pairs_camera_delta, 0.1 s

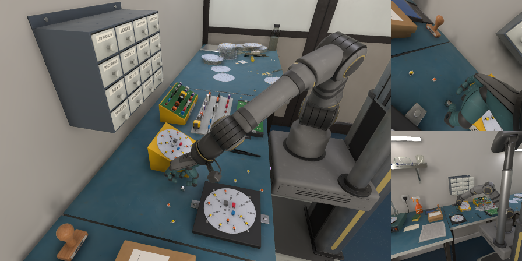R -38 148 594, -2 82 58, -96 -17 21, 14, tips 14 21 91, 14 58 92, 5 36 62. Base. Camera 488, 1 -82 -58

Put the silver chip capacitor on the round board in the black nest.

position x=+1 y=-3 z=-2 rotation rx=-0.1 ry=-9.1 rz=-7.0 grip=+1 thumb thumb_x=+0 thumb_y=+0 thumb_z=+0 index index_x=-1 index_y=+1 index_z=-1 middle middle_x=+0 middle_y=+0 middle_z=-1
